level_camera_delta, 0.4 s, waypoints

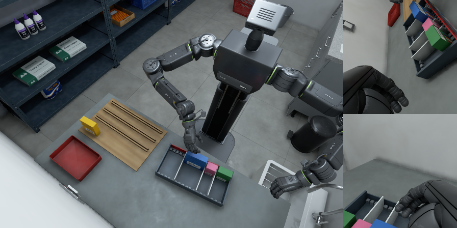R 195 923 440, 59 78 -23, -35 -1 -94, 42, tips 13 12 105, 17 67 106, 3 66 105, -10 67 102, -23 69 92. L 511 905 226, -6 94 -34, 100 4 -8, 13, tips 13 -26 105, 18 -51 105, 3 -52 105, -11 -52 102, -23 -54 92. Base. Camera 1121, 5 83 56, 100 -6 0

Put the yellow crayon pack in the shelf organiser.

R501500499500500500500t500500499i500500500m500499501r500500500l499500500 L501500499500500500499t500501500i500500500m500499500r500500500 B505477500
